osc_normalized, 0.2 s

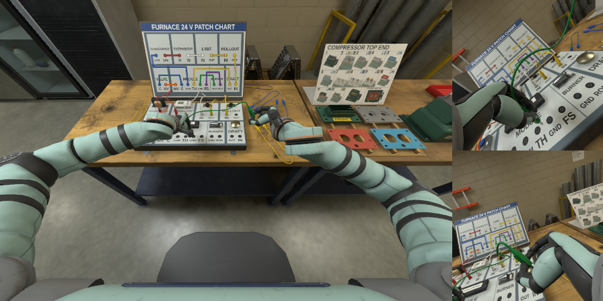R 497 -81 238, 44 77 -47, 87 -50 0, 3, tips 15 27 90, 16 47 92, 5 37 53. L 565 159 108, 22 -13 -97, -98 0 -22, 0, tips 13 -33 104, 19 -41 104, 5 -51 106. Base. Head 0 49. Camera 119 0 572, 58 0 -81, 0 -100 0

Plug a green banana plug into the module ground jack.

[0.003, 0.001, -0.009, 0.000, 0.000, 0.000, 1.00, 0.000, 0.000, 0.000, 0.000, 0.000, 0.000, 0.000, 0.000, 0.000, 0.000, 0.000, 0.000, 0.000, 0.000, 0.000, 1.00, 0.000, 0.000, 0.000, 0.000, 0.000, 0.000, 0.000, 0.000, 0.000, 0.000, 0.000, 0.000, 0.000, 0.000]
